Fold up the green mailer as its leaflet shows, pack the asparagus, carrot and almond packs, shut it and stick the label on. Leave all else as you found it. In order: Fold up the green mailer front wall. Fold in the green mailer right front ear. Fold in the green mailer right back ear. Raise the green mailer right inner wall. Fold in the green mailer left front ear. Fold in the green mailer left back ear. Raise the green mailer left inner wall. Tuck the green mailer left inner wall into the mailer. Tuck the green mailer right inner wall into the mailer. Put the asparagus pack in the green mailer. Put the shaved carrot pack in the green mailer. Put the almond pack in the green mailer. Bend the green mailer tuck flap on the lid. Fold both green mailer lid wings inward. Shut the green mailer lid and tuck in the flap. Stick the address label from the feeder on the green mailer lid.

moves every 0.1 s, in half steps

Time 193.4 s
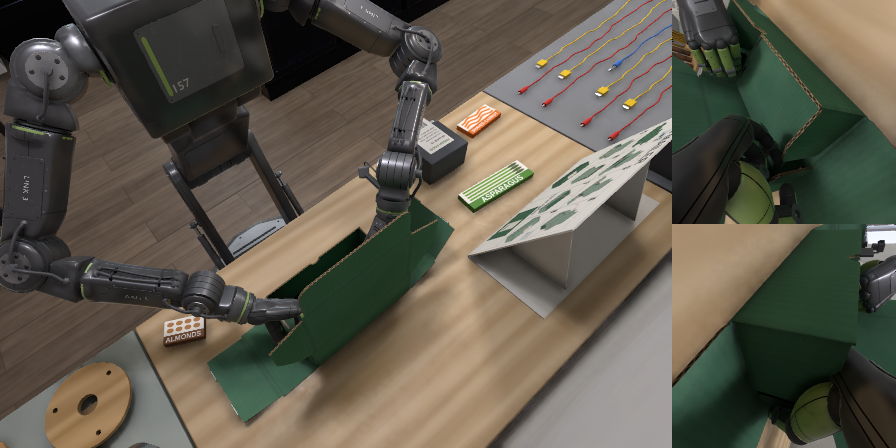C555 R466699313542565437581505559000t515534623i521546624m504550623r488549622l472550610e356643336 L512698356537592487574479564013t517475605i518436608m507456565r490459558l478460554e531633446

Lt501498500m500501511r500501503l501502505
L500494500t501499501i500497500r500500502l501501504
L498488499i500498500r500499504
L499470502498500503500t499511501i499488500m500500501r500499504e511484506
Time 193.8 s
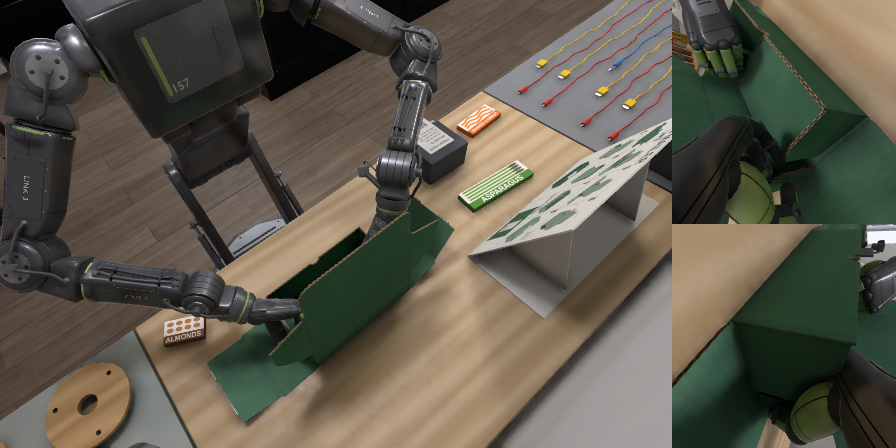C555 R466699313542565437581505559000t515534623i521546624m504550623r488549622l472550610e356643336 L512696356537592487574479564014t518474606i517432608m507456575r490459563l479461558e531633446

L501446508492500507500t498510501l500500502e519474522
L502434514490500510500t498509500r500500502
L502434514490500513500t499503500r500501501
L501450508493500510500
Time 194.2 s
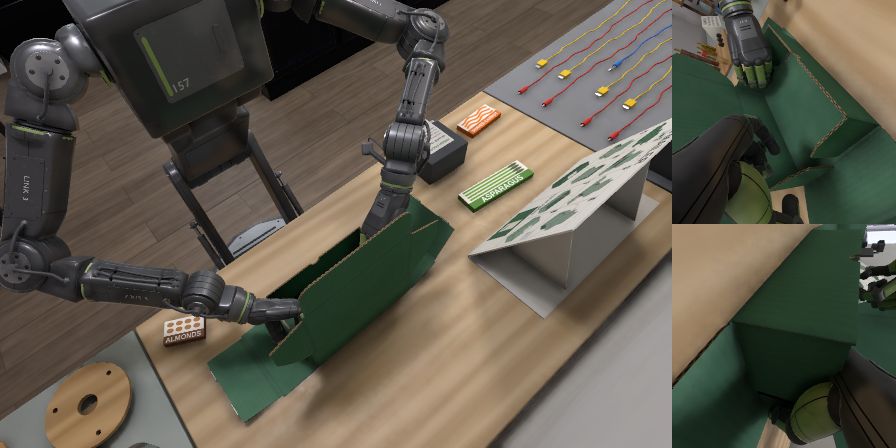C555 R466699313542565437581505559000t515534623i521546624m504550623r488549622l472550610e356643337 L512683358530593480575490565029t516484607i516422608m507457575r490459565l479461560e535627452

L500476503
L499494502r500501501
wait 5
L499498502
hold
hold
hold
Lt500501501i499499502
Lt502505508i500493510m499499511r500501505l500501501
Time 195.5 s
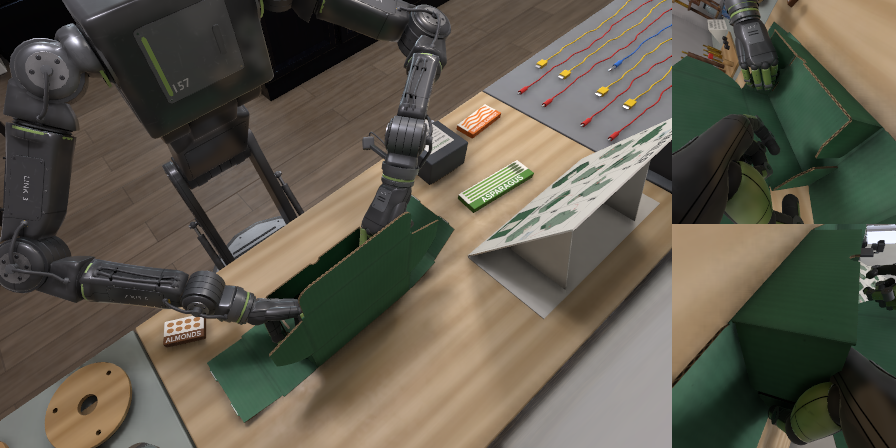C555 R466699313542565437581505559000t515534623i521546624m504550623r488549622l472550610e356643336 L512681358529594480575491565030t516484607i516422608m507457575r490460566l479461560e535626454

Lt502514515i501483516m498488532r499499524l501503513
Lt498522515i504478514m497460547r496474550l499491538
Lt498522508i504484507m498441538r497442550l494458547
Lt499514502i504493502m499448519r498441531l491437530
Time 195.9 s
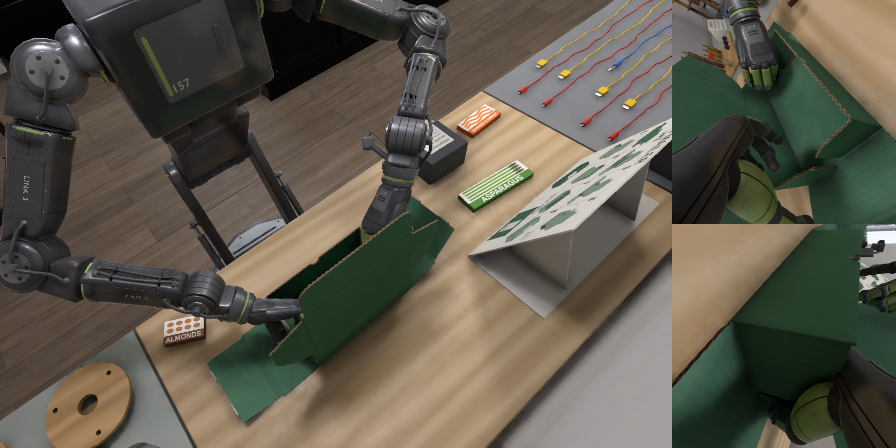C555 R466699313542565437581505559000t515534623i521546624m504550623r488549622l472550610e356643336 L512681358529594480575491565080t515505624i519398625m504423622r487439616l478453598e535626454

Lt500506499i502496499m500476502r500456506l494448507
Lt500503499m501490499r501481498l498470493
Lr500491498l500488494
Lm500496500l501495497
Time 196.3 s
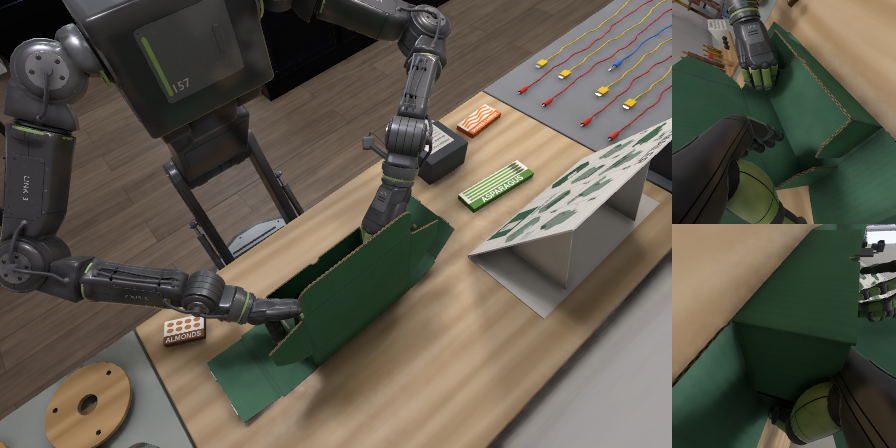C555 R466699313542565437581505559000t515534623i521546624m504550623r488549622l472550610e356643336 L512681358529594480575491565096t515512623i521396625m504395625r487394622l471398603e535626454

Ll500498499
L500496503499500502500t500488502i500507501m500508500r500507500l501504502
L508490509498500506500t500482502i500512501m500512500r500512500l500508504
L517484518499502512500m500512500r500512500
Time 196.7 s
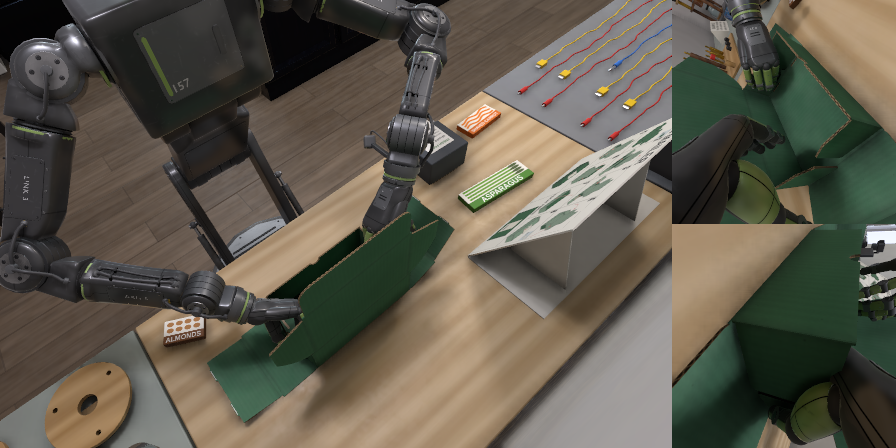C555 R466699313542565437581505559000t515534623i521546624m504550623r488549622l472550610e356643336 L513680359527594479575493565086t515503625i520403627m504400625r487400622l472400604e536625455

L523480525500504517500t500489500i501506499m500512500r500512500
L528476529498502519500t500489500i501507499m500512500r500512500l500510504
L530474530498502519500t500487499i500510499m500512500r500512500l501521503
L529474532499504522500t500488500i500510500m500512500r500512500l501519502
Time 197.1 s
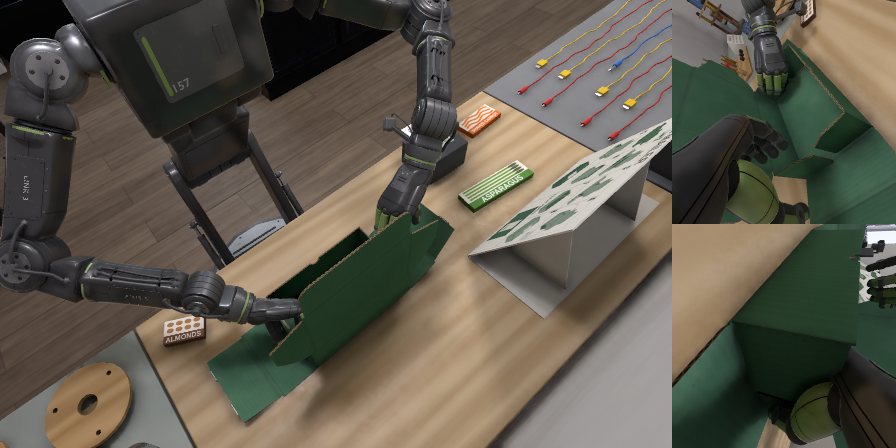C555 R466699313542565437581505559000t515534623i521546624m504550623r488549622l472550610e356643336 L518676365514597478577504564058t515488625i521414626m504415625r487415622l472413609e537622463

L529476532499502522500t500490500i500512500m500512500r500512500
L529478532497502520500t500491500i500512500m500512500r500512500l500510500
L530482533497500520500t500491500i500512500m500512500r500512500l500505500
L530486533497498520500t500495500i500509500m500503500r500505500l500503500
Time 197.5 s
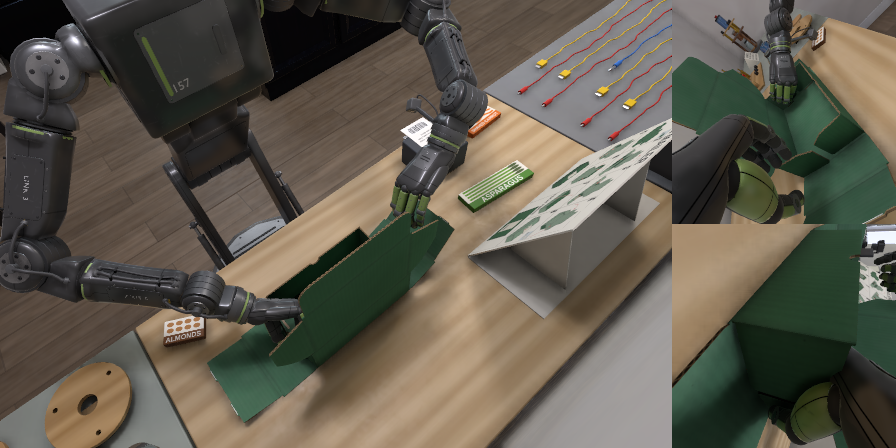C555 R466699313542565437581505559000t515534623i521546624m504550623r488549622l472550610e356643336 L525671372498597476576517563032t515476624i521428625m504430625r487430622l473429609e537621470

L530492533496496519500t500493498i500505499m500502499r500505500l500503500
L530496533494494518500t500497500i500505500m500503500r500503500l500504500
L529502535494492518500t501492498i500505499m500504500
Ri499495497r501496498 L529506535494490518500t502483495i499510498m500506499e495496529
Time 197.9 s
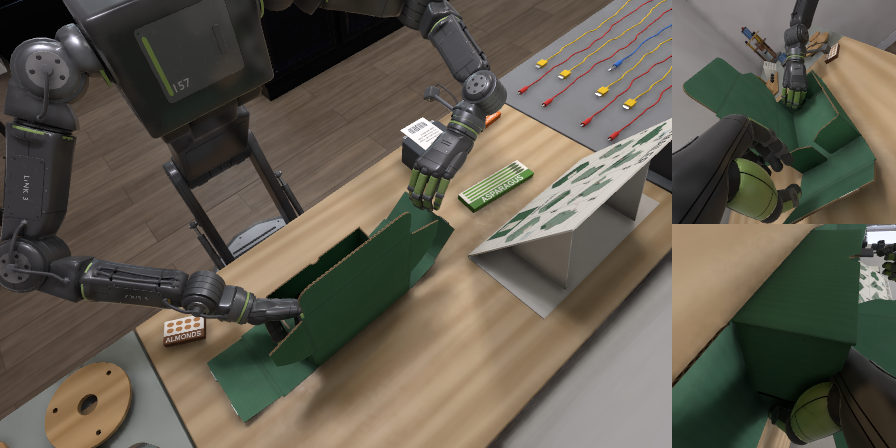C555 R466699313542565437581505559000t515534623i521546624m504550623r488549622l472550610e356643336 L531670380485595471569531565020t515470624i521435625m504434625r487435622l473433609e536621477

L527510533495490516500t500498500i500502500m500501500
L527510533495490516500t500493498i500504499m500502499
L524510531495490516500t498511503i501495501m500499501
L524510528495490514500
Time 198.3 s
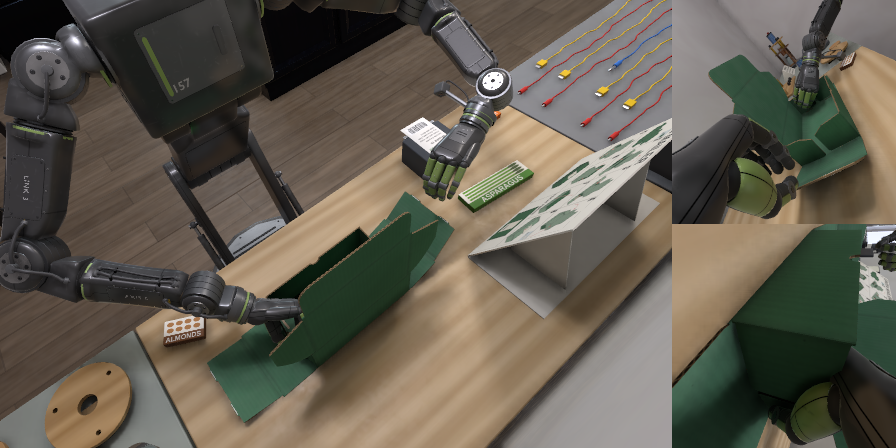C555 R466699313542565437581505559000t515534623i521546624m504550623r488549622l472550610e356643336 L537673387476591466559542569009t516462622i521440624m504436624r487435622l473433609e534621482

L519508522496492512500i500496501
L514504518497494508500
L507500508498496503500
L500500503
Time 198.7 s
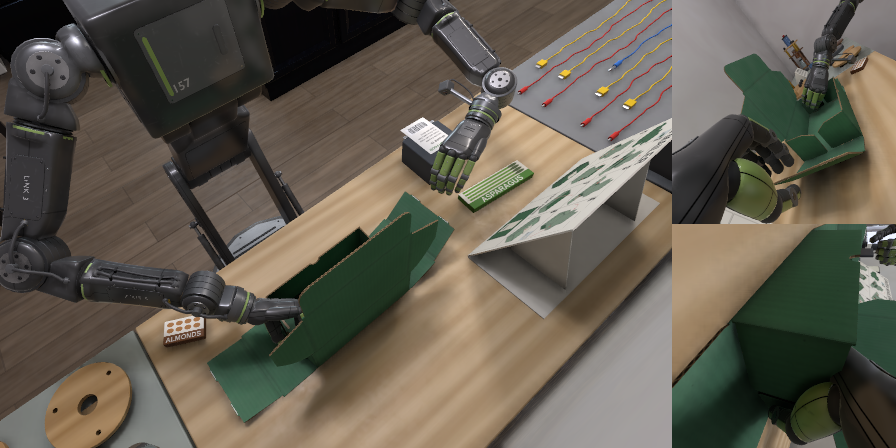C555 R466699313542565437581505559000t515534623i521546624m504550623r488549622l472550610e356643336 L540674391472588462553548570020t515470624i521436625m504435625r487435622l473433609e533622484

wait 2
L498498499
hold
L497498498
L497498498502500501500
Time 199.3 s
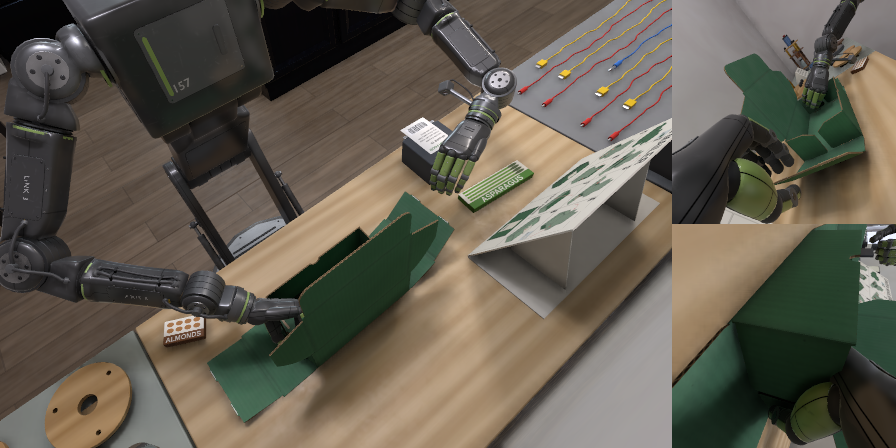C555 R466699313542565437581505559000t515534623i521546624m504550623r488549622l472550610e356643336 L540674390472588462553547570020t515471624i521436625m504435625r487435622l473433609e533622484

hold
hold
L497534498
L494566495
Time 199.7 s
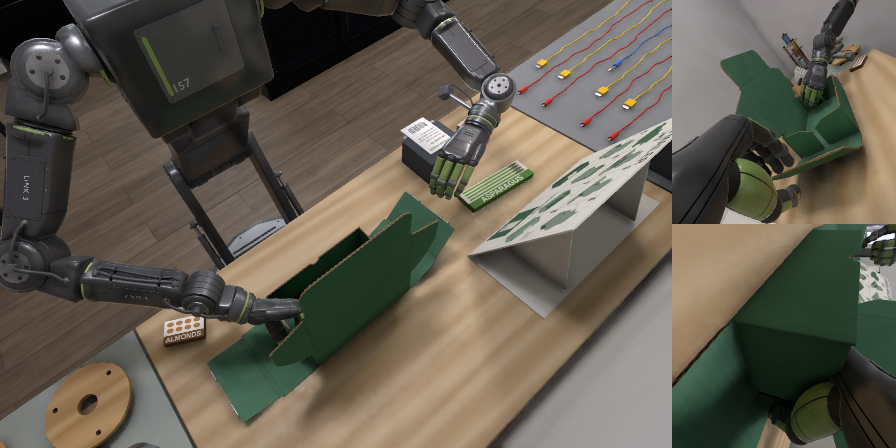C555 R466699313542565437581505559000t515534623i521546624m504550623r488549622l472550610e356643336 L540679390472588462553547571020t515471624i521436625m504435625r487435622l473433609e533623483

L484568488
L477548480500502500500e495522476
L473512472498510499500e502510471
L474478468498518499500t500501500i500499500m500499500r500499500l500499500
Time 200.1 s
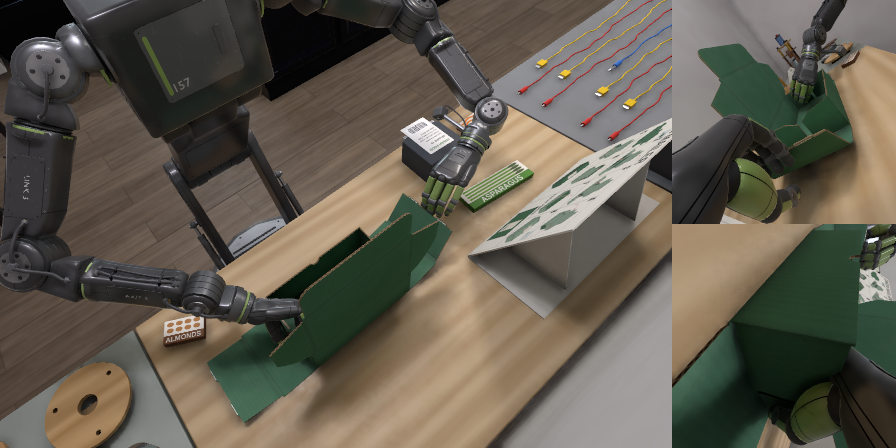C555 R466699313542565437581505559000t515534623i521546624m504550623r488549622l472550610e356643336 L535686386470588463556548567019t515471624i521436625m504437625r487435622l473433609e532629478

L470468467501522498500
Rt503516495i499495497 L470466467501522498500t501502500i500497500m500495500r500498500l500497500
L470464467501520498500i500498500m500495501r500498500l500498500
L471466468501516498500t500504500i500496500m500492501r500496500l500496500
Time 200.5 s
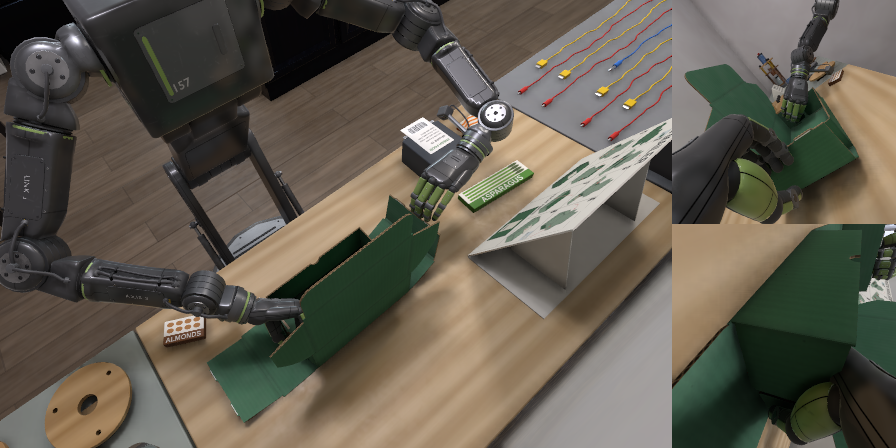C555 R466699313542565437581505559000t515534624i520546624m504550623r488549622l472550610e356643336 L529679379465588468566547558024t515472624i521433625m504433625r487433622l473431609e533629470

L472474471500510500500m500493501
L473482477t500505500i500495500m500492500r500495500l500495500
L473484479t500504500m499494500
L474486481t500506500i500495500m499493500r500495500l500495500
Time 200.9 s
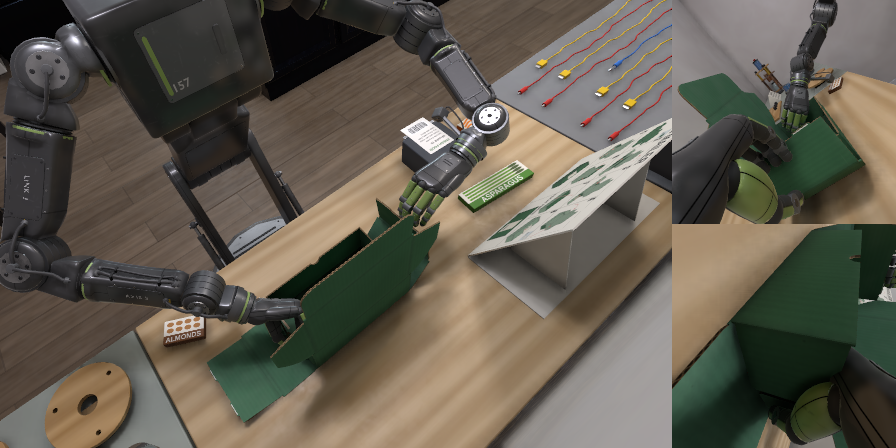C555 R466699313542565436581505559000t515534624i520546624m504550623r488549622l472550610e356643336 L524675373464588469568547556036t515477624i521428625m504425625r487428622l473426609e534629466

L476490482501500498500
L478492483502500497500t500505500i500495500m500493500r500495500l500495500
L479494484502500497500
L479494484502500497500t500505500i500495500m500494500r500495500l500495500e504494491
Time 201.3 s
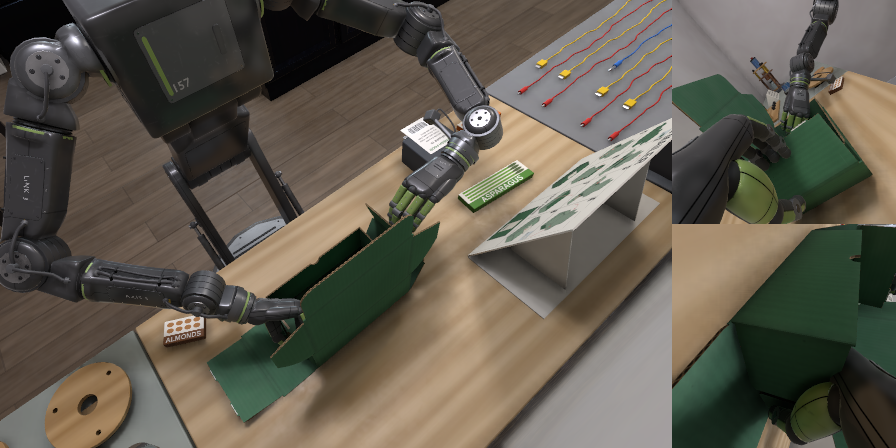C555 R466699313542565437581505559000t515534624i520546624m504550623r488549622l472550610e356643336 L519674370465589471569545557046t515483624i521423625m504419625r487423622l472421609e534629464

L479496484502500497500e504494491
L479498484502500497500t500506500i500495500m500494500r500495500l500495500
L479502484502500497500
L478504486502500497500t500506500i500495500m501493500r500495500l500495500
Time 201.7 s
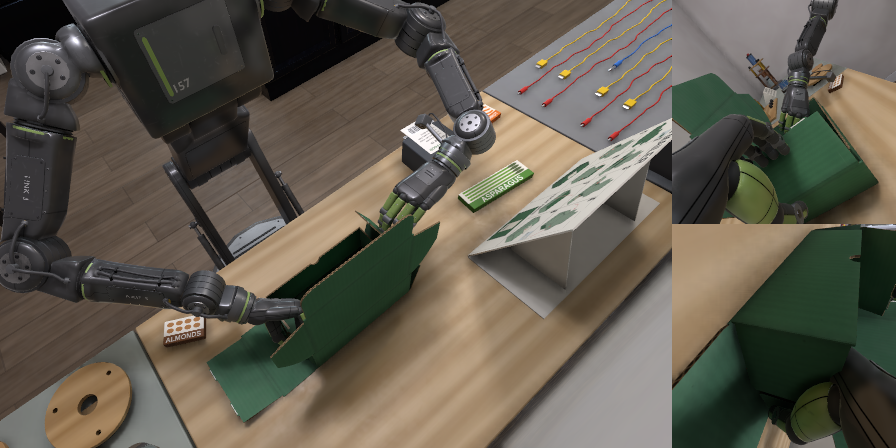C555 R466699313542565437581505559000t515534624i520546624m504550623r488549622l472550610e356644336 L515674366467590473570543557057t514488624i521418625m504414625r487418622l472415609e534629462

L476506485502500497500
L474508481504500495500t501505500i500495500m501494500r500495500l500495500
L471512478505500494500r500496500
L471516478505500494500t500505500i500495500m500495500r500495500l500496499
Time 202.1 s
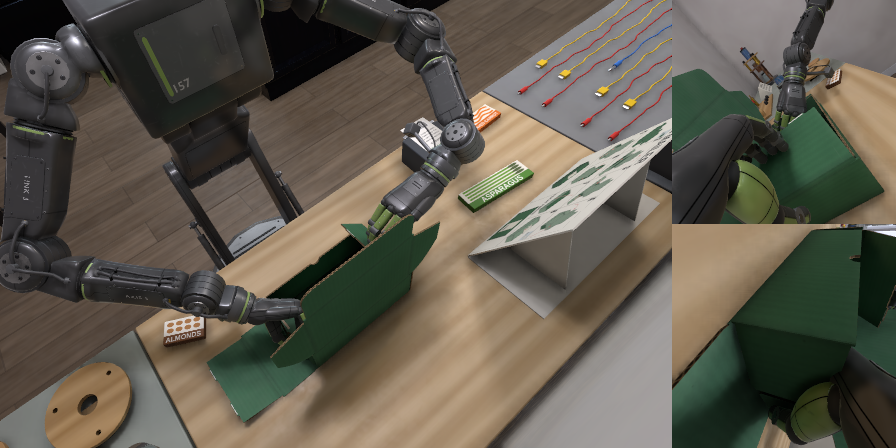C555 R466699313542565437581505559000t515534624i520546624m504550623r488549622l472550610e356644336 L510677362471592475571538558068t515494624i521413625m505408625r487412622l472410609e534630458

L476518482506500492500
Ri500495497r500498499 L482520487507500490500t500501500i500499500m499500500r500499500l501500500
L486528489507500490500
L487534490506500492500t500496500i500504500m500504501r500503500l500503501
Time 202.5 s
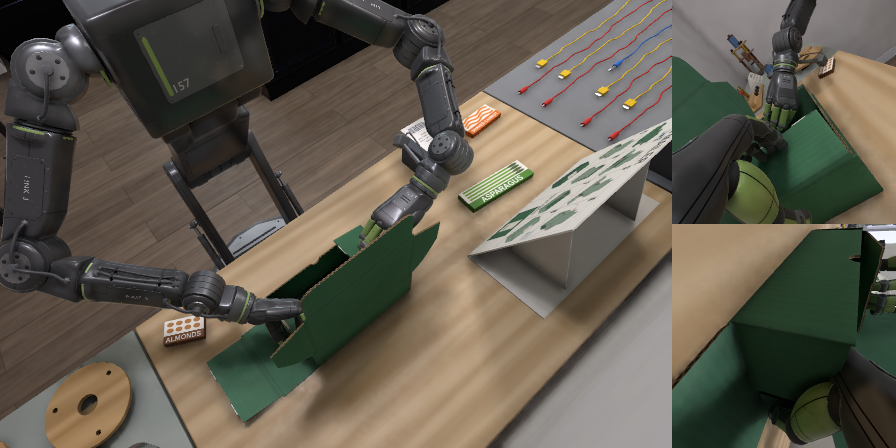C555 R466699313542565436581505559000t515534624i520546624m504550623r488549622l472550610e356644336 L506683359476595480574531560071t515496624i521411625m504407625r487410622l473409609e533631454

L490526493m500505500r500503500
L492514494499498502500t500495500i500505500m500505500r500504500l500505500e496504495
L494508495496500505500m500505500r500504500
L495508496496500505500t500495500i500505500m500505500r500505500l500504500
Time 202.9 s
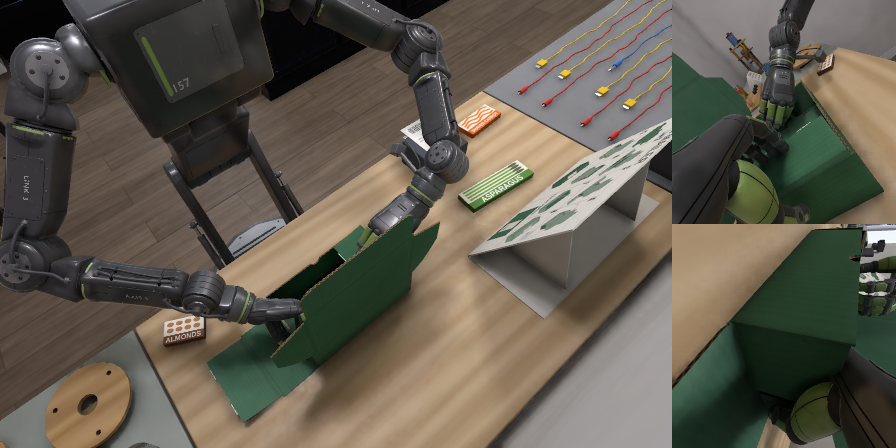C555 R466699313542565436581505559000t515534624i520546624m504550623r488549622l472550610e356643337 L505686358475595479573533560061t515491624i521416625m504413625r487415622l473415609e532632452

L494510498500500500500m500505500r500504500l500502500
L494512498505500494500t500495500i500505500m500505500r500505500l500504500
L496512499508500489500t500496500m500505500r500504500
L497512500511500486500i500501500m500500501r500504500l500504500
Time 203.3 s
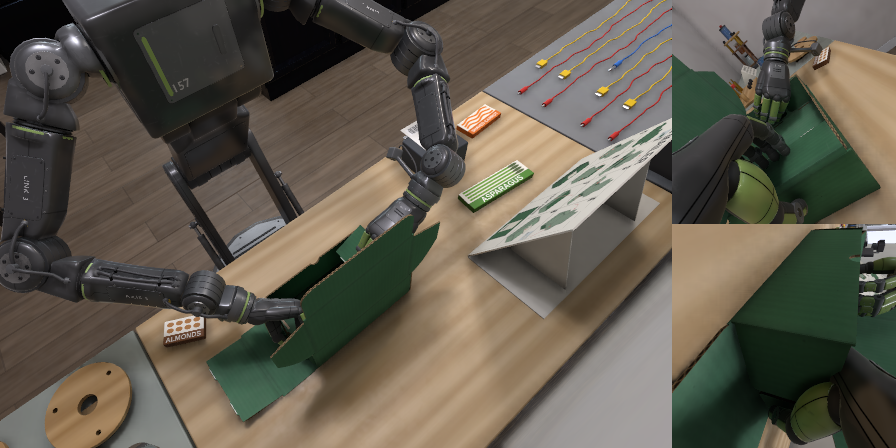C555 R466699313542565436581505559000t515534624i520546624m504550623r488549622l472550610e356644337 L504689358480596483575526561051t515486624i521421625m504418625r487421622l473419609e531633451

L500510500511500486500t500495500i500502500m500499500l500502500
L500510500511500486500t500493500i500504500m500501500r500503500l500503500
L502512501511500486500m500503500r500503500l500503500
L502514501512498484500t500495500i500504500m500504500r500504500l500503500
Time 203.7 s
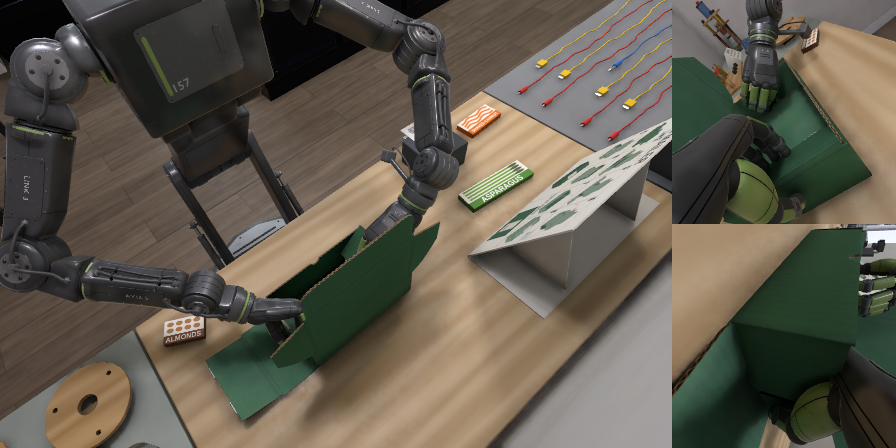C555 R466699313542565436581505559000t515534624i520546624m504550623r488549622l472550610e356644337 L505692358490599491577513563043t515480624i521423625m504420625r487424622l473422609e532630448

L500516500513498482500t500496499i500505500m500504500r500504500l500504500
L500518497514500478500t500496499m500503500r500504500l500504500
L503522492511500473500t500496500i500505500m500503500r500503500
L506524489506500469500t500496500m500503500r500503500l500502500e500486470
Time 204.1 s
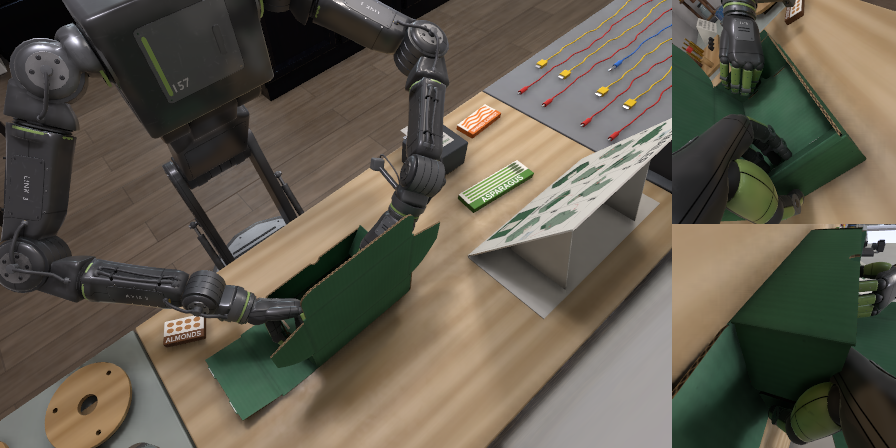C555 R466699313542565436581505559000t515534624i520546624m504550623r488549622l472550610e356644337 L506696357508600500577494564035t515476624i521427625m504424625r487429622l472427609e532628442

L502528491504502468500i499504500l500502500
L499528494503502472500t500495499i499504500m500503500r500503500l500503500
L500518500502502484500t500493499i500505500m500503500r500503500l500503500
L502506504500500493500t500492498i500506499m500503499r500502499
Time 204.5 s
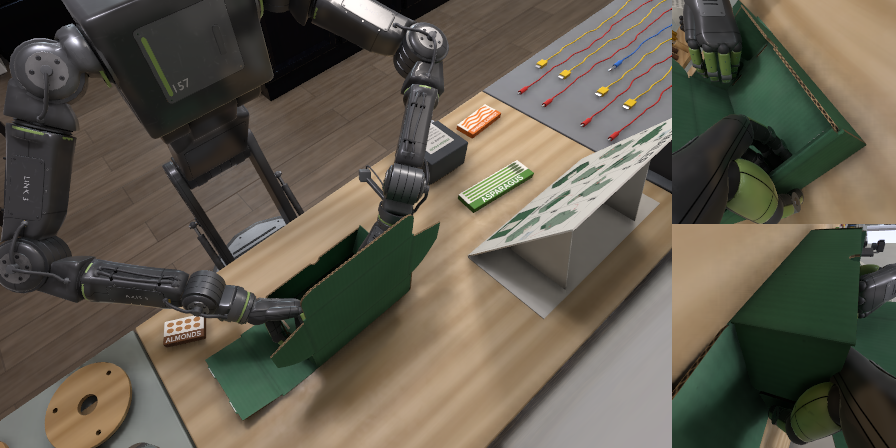C555 R466699313542565436581505559000t515534624i520546624m504550623r488549622l472550610e356644337 L507700356524597502576480562032t515475624i521429626m504427625r487431622l472430609e532626438

L504504505t500491498i500506498r500502499
L504504505t500491498i500507498m500502499r500503499l500501500
L505504506t501491498i500508498r500502500
L505502506t501490498m500503500
